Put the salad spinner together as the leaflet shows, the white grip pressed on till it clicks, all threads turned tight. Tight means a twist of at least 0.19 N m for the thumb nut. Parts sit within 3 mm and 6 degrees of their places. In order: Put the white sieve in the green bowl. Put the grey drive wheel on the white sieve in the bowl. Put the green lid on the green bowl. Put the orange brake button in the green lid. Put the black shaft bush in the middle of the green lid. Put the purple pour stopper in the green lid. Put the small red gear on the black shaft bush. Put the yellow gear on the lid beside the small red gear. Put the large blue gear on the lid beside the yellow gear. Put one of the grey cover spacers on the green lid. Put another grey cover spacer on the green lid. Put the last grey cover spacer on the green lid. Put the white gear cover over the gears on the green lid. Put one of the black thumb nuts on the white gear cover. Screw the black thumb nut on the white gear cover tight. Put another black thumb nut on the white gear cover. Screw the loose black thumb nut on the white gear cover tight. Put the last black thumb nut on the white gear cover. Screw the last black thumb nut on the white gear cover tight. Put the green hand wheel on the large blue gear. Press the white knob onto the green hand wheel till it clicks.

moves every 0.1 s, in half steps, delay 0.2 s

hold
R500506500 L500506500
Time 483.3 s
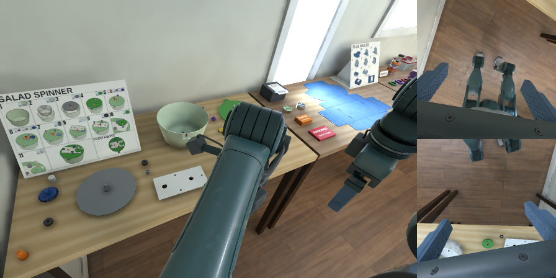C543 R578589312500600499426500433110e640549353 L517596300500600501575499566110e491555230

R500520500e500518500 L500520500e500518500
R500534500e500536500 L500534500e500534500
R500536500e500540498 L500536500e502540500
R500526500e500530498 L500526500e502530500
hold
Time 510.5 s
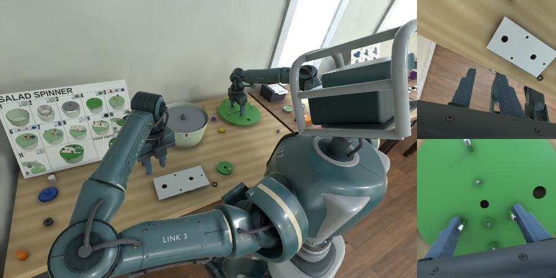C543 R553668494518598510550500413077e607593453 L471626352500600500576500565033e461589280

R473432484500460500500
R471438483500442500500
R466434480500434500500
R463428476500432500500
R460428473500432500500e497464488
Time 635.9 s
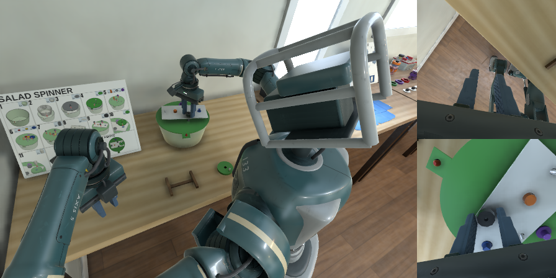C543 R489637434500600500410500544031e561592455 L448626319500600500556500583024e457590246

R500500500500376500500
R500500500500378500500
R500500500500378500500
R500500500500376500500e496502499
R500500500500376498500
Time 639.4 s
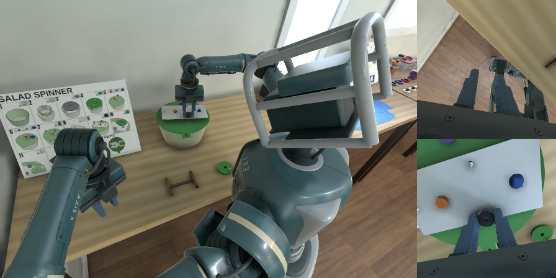C543 R489637434500600499600500503024e563584453 L448626319500600500556500583024e457590246

R500500500500616498500
R500500500500574498500e499486494
R500500500500528498500
hold
hold
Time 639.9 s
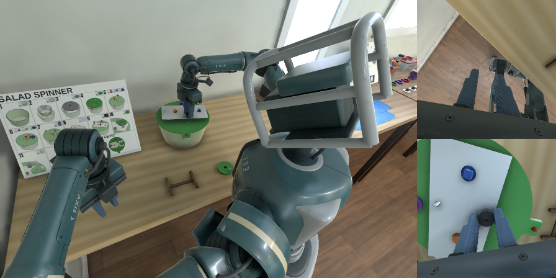C543 R489637434500600499559500419024e563581453 L448626319500600500556500583024e457590246

R502500500500500498510
R502500500500500498507
hold
hold
R500500500500492500500
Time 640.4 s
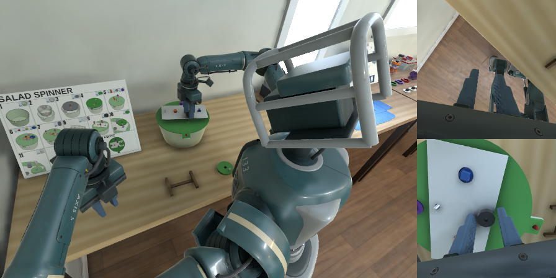C543 R489637434500600499557499418034e563581452 L448626319500600500556500583024e457590246

R500500500500452500500
R500500500500406500500
R500500500500382500500
R500500500498378500500
R500500500498376500500
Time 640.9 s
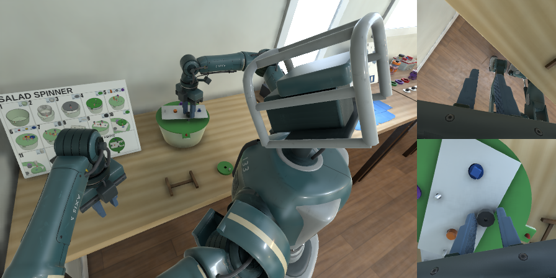C543 R489637434501600500581499441031e562582453 L448626319500600500556500583024e457590246

R498500500500376500500e499508502
R500500500500378500500
R500500500500376500500
R500502502498378500500
R500500502498378500500
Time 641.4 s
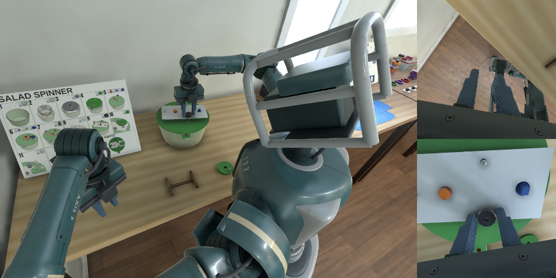C543 R489637434501600500589500546031e562586454 L448626319500600500556500583024e457590246

R500500500500376500500e500508502
R500500500500376502500
R500500498500376500500
R500500500498378500500
R500500500498376500500e498504500
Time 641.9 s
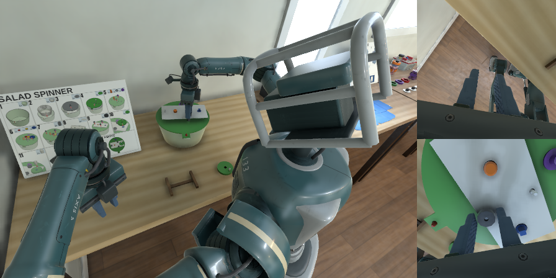C543 R489638434500600500510500600031e562589455 L448626319500600500556500583024e457590246

R500500502500376500500
R500500500500376500500
R500500500500378500500
R500500500500378500500
R500500500500376500500
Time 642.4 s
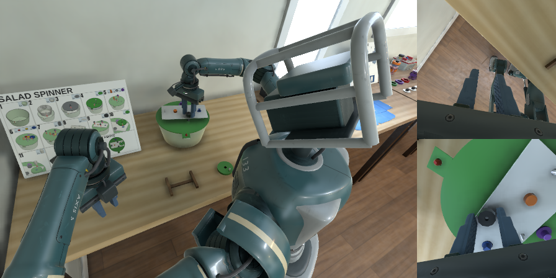C543 R489637434500600500410500543031e562591455 L448626319500600500556500583024e457590246

R500500500500376498500
R500500500498378499500e496502499
R500500500498378500500
R500500500500378500500
R500500500500376500500
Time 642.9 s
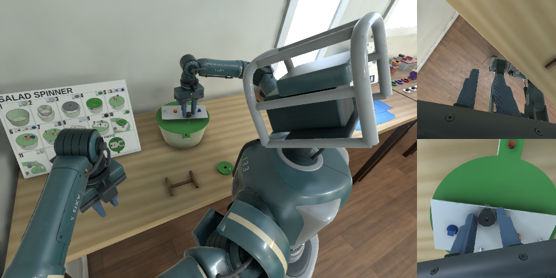C543 R489637434500600499421500438031e561594455 L448626319500600500556500583024e457590246

R500500498500386500469
R500500500500428500500
R500500500500472500500
hold
R500500500500508500500
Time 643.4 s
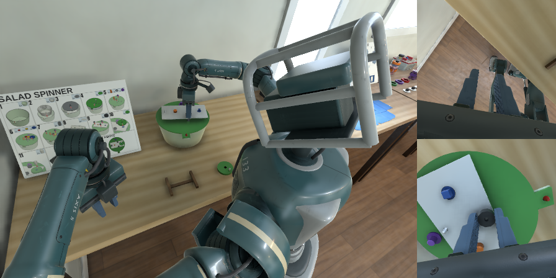C543 R489637434500600500506499400024e561596455 L448626319500600500556500583024e457590246

R500500500500548500500e502492500
R500500500500594500500
R500500500500618500500
R500500500500624500500
R500500500500622500500e504488499
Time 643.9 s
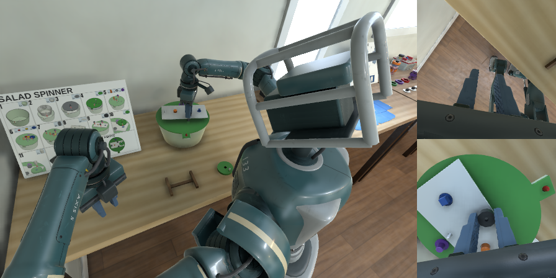C543 R489637434500600499475499403024e561595455 L448626319500600500556500583024e457590246

R500500500502624500500
R500500502502622500500
R500500502502622500500
R500500500502624500500
R500500500502624500500e501486498
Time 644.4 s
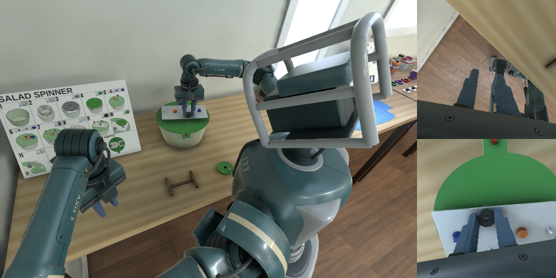C543 R489637434500600499405500468024e561593455 L448626319500600500556500583024e457590246

R500500500500624500500
R500500500500622500500
R500500500500622500500
R500500500500624500500e501486498
R500500500500624500500
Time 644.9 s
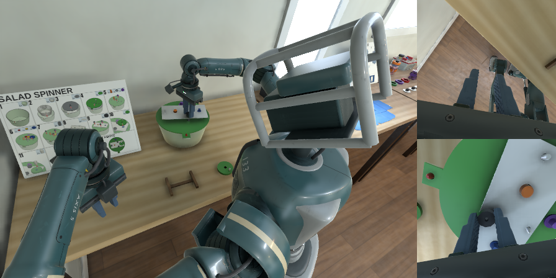C543 R489637434500600499437500578024e562591455 L448626319500600500556500583024e457590246

R502500500500622500500
R502500500500624498500
R500500500500624498500
R500500500502624500500e501484496
R500500500502622500500
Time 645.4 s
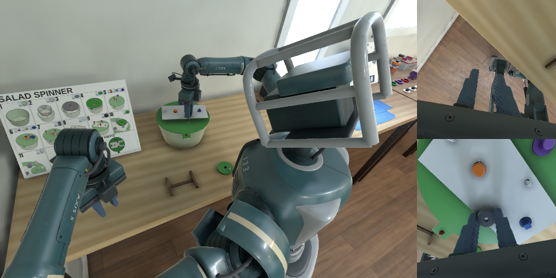C543 R489638434500600499542501591024e562588454 L448626319500600500556500583024e457590246

R500500500500624500500
R500500500500624498500
R500500500500622498500e499482494
R500500500501622498500
R500500500501624498500
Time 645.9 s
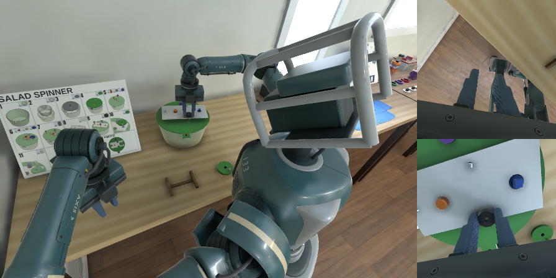C543 R489638434500600499600500503024e562585454 L448626319500600500556500583024e457590246

R500500500500614498500
R500500500500574500500
R500500498500528500500
hold
hold
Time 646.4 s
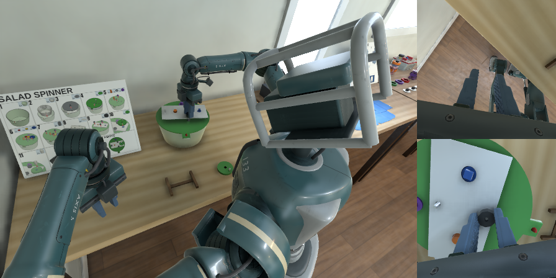C543 R489638434500600499559500419024e563582453 L448626319500600500556500583024e457590246

R500500500500500500510
R500500500500500500507
hold
hold
R500500500500492500500
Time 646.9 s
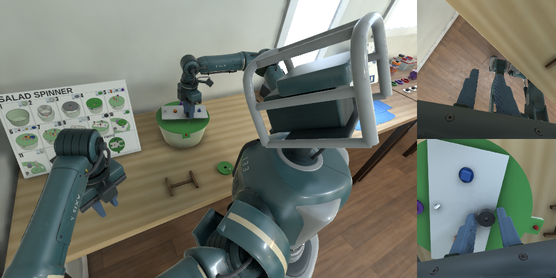C543 R489638434500600499557500418031e563582453 L448626319500600500556500583024e457590246

R500500500500452500500
R500500500500406500500
R500500500500382500500e499510502
R500500500500378500500
R500500500500378500500
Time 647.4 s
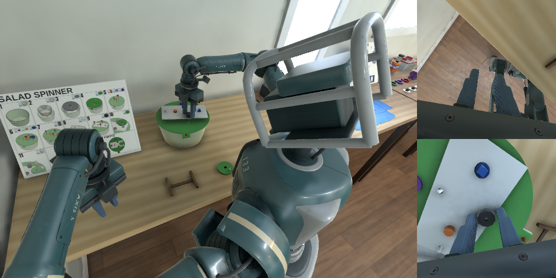C543 R489638434500600499587500451031e563583453 L448626319500600500556500583024e457590246

R500500502500378500500
R500502502500378500500
R500500500500376500500e499508502
R500500500500376500500
R500500500500376500500
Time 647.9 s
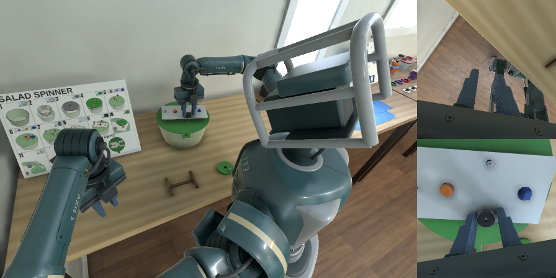C543 R489638434500600500589500546031e562587454 L448626319500600500556500583024e457590246

R500502500500376500500
R500500500500378498500
R500498500498378499500e498506500
R500500500498376500500
R500500500498378500500
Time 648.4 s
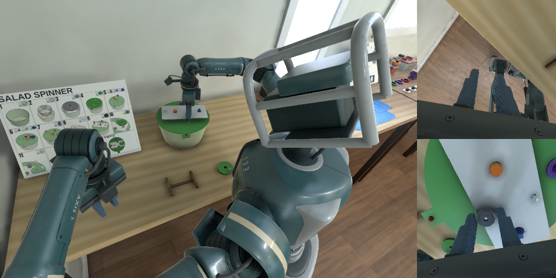C543 R489638434500600500487500599031e562589455 L448626319500600500556500583024e457590246

R500500500500378500500
R500500500500376500500
R500500500500376500500e502504501
R500500500500378500500
R500500500498378500500
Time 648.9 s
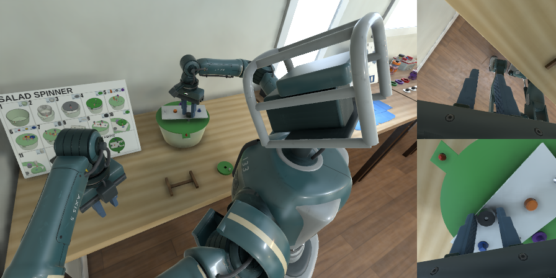C543 R489638434500600500405500533031e561592455 L448626319500600500556500583024e457590246

R500502500498376500500
R500502500500376500500
R500500500500376500500e500500500
R500500500500378500500
R500498500500378500500
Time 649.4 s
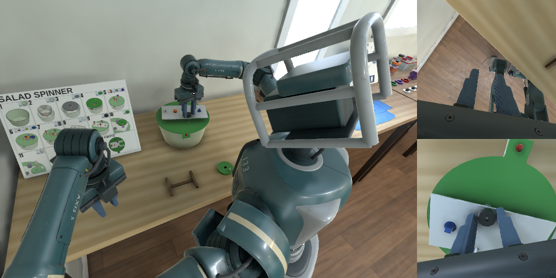C543 R489638434500600499429499430031e561594455 L448626319500600500556500583024e457590246

R500500500500386500469
R500500500500426500500
R500500500500472500500
hold
R500500500500508500500
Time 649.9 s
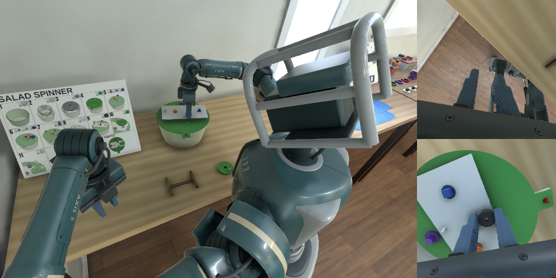C543 R489638434500600499508499400024e561596456 L448626319500600500556500583024e457590246

R500500500500550500500
R500500500500594500500
R500500500500618500500e502492500
R500500500500622500500
R500500500500624500500
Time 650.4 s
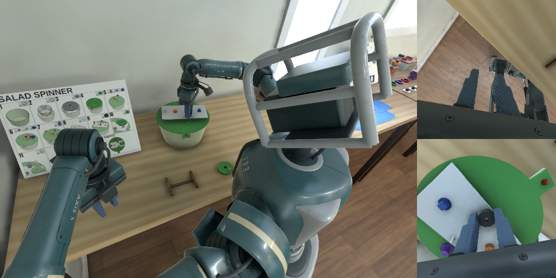C543 R489638434500600499465499406024e561595456 L448626319500600500556500583024e457590246

R500500500502622500500e500488498
R500500500502622500500
R500500500500622500500
R500500500500624498500
R500500500500624498500e501488498
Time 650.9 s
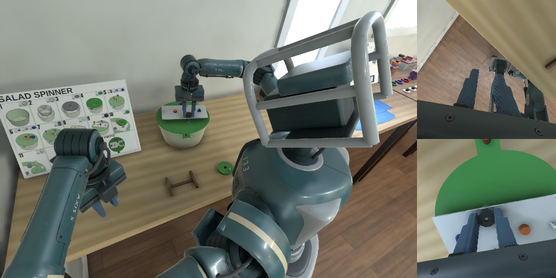C543 R489638434500600500401500489024e561593455 L448626319500600500556500583024e457590246

R500500500500624500500
R500500500502622500500
R500500500502624500500
R500500500500624500500e501486498
R500500500500624500500
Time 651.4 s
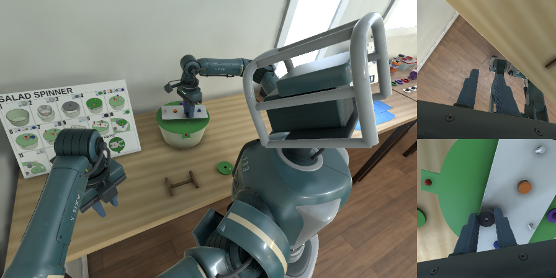C543 R489638434500600500446500584024e562591455 L448626319500600500556500583024e457590246

R500500500500624500500
R500500500500624500500
R500500500500622500500
R500500500502622500500e501484496
R500500500502624500500
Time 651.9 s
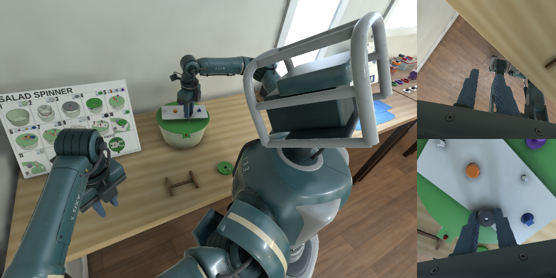C543 R489638434500600499551501586024e562588454 L448626319500600500556500583024e457590246

R500500500500624500500
R500500500500624498500
R500500500500624498500e501484496
R500500500500624498500
R500500500501622498500
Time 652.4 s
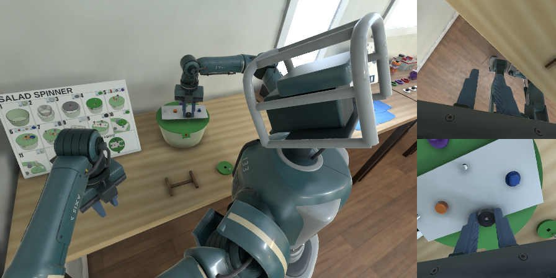C543 R489638434500600499600500492024e562585454 L448626319500600500556500583024e457590246

R500500500501616498500
R500500500500574498500
R500500500500528500500
R500500500500506500500
hold
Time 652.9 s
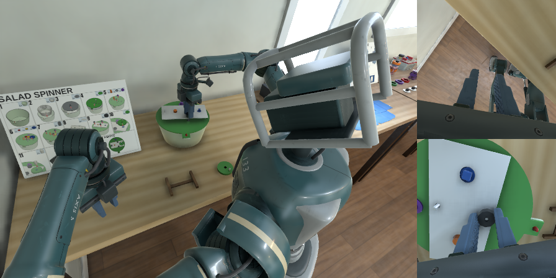C543 R489638434500600499558500418024e563582453 L448626319500600500556500583024e457590246

hold
R500500500500500500510
R500500500500500500507
hold
hold
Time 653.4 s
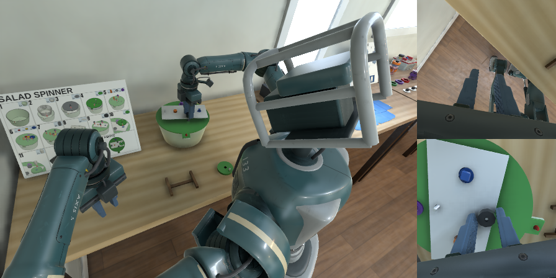C543 R489638434500600500557500418033e563582453 L448626319500600500556500583024e457590246

R500500500500492500500
R500500500500452500500
R500500500500408500500e499508502
R500500500500386500500
R500500500500382500500
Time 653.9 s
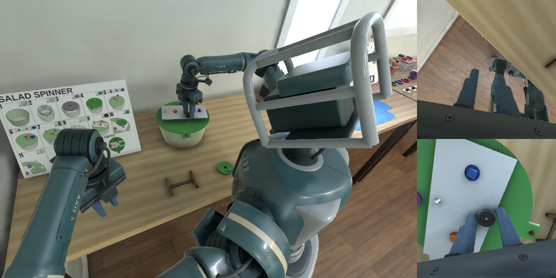C543 R489638434500600500574500433031e563583453 L448626319500600500556500583024e457590246

R500500500500380500500
R500500500500380500500e499510502
R500500500500380500500
R500500500500382500500
R500500500500380500500
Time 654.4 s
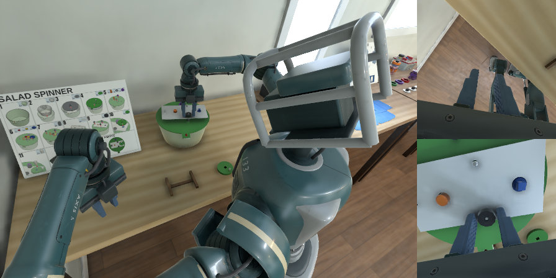C543 R489638434500600500597500522031e562586454 L448626319500600500556500583024e457590246

R500500500500380500500e500506502
R500502500500380498500
R500500500500380500500
R500500500498382500500
R500500500498380500500
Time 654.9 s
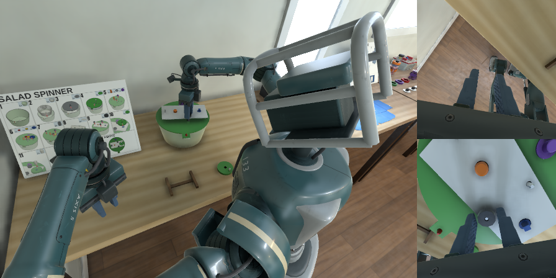C543 R489638434501600500516500599031e562588454 L448626319500600500556500583024e457590246

R500500502500380500500
R500500500500380500500e498506500
R500500500500382500500
R500500500500388500469
R500500500500428500500
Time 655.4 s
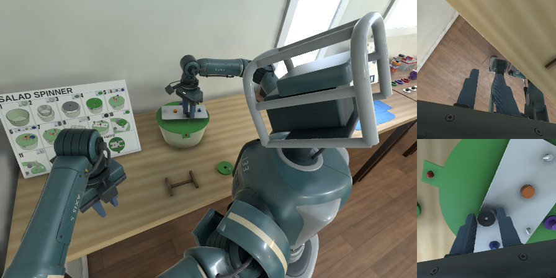C543 R489638434500600500421500561031e562591455 L448626319500600500556500583024e457590246

R500500500500472500500
hold
R500500500500508500500
R500500500500544500500
R500502500500582500500e501486498
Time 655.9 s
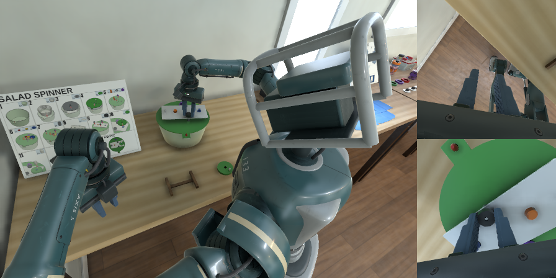C543 R489638434500600500403500523024e561593455 L448626319500600500556500583024e457590246

R500502500500604500500
R500504500500608500500
R500504500500608500500
R500504500500608500500
R500506500500608500500
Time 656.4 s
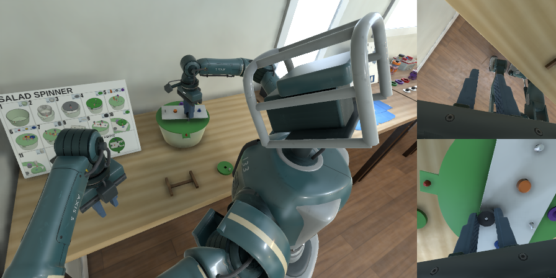C543 R489638434500600500447500585024e562590455 L448626319500600500556500583024e457590246

R500506500500608500500
R500508500500608500500e497488497
R500508500500606500500
R500508500500594500500
R500508500500580498500
